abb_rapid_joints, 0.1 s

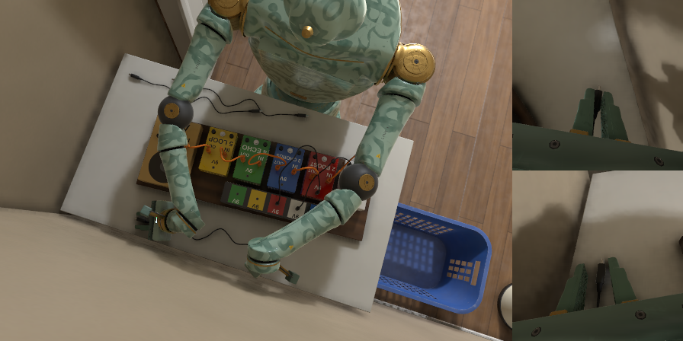R joints 94 12 -94 45 74 -115 -33, 725 -300 824, 26 -75 -61, -95 -32 -2, 28. L joints 100 2 -78 40 108 -116 -43, 688 95 858, 7 11 -99, 88 -47 1, 10. Torso joints 196. Base. Camera 638 37 1944, -16 -6 -98, -37 93 0
T_ROB_R: MoveAbsJ [94.2,11.6,-93.7,44.7,74.2,-115.2,-32.5], vmax, fine, tool0;
T_ROB_R: g_MoveTo 28.2;
T_ROB_L: MoveAbsJ [100.1,1.8,-77.5,40.1,108.2,-116.0,-42.9], vmax, fine, tool0;
T_ROB_L: g_MoveTo 10.3;
Set_torso [195.8];
Set_base [0.0,0.0,0.0];

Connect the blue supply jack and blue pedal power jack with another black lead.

T_ROB_R: MoveAbsJ [93.6,11.4,-93.9,44.2,73.6,-114.4,-32.6], vmax, fine, tool0;
T_ROB_L: g_MoveTo 0.0;
